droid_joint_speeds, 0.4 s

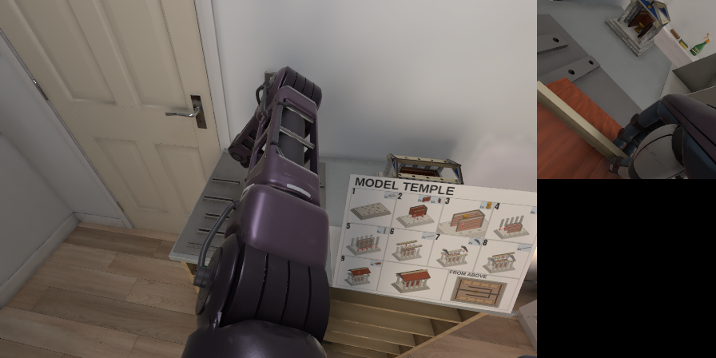R joints 26 102 -86 80 99 -70 156, 74 -610 72, -1 1 -100, -100 -1 1, 5, tips 13 30 105, 20 48 106, 5 48 106, -8 34 51, -18 33 46. Torso joints 751. Base. Head -85 44. Camera 57 -87 627, 6 -72 -69, -100 -9 0

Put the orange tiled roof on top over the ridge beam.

[-0.02, 0.18, 0.10, 0.15, -0.36, 0.12, -0.42, 1.00, 0.000, 0.000, 0.000, 0.000, 0.000, 0.000, 0.000, 0.000, 0.000, 0.000, 0.000, 0.000, 0.000, 0.003, -0.001, 0.000, 0.000, 0.000, 0.000, 0.00, 0.00]
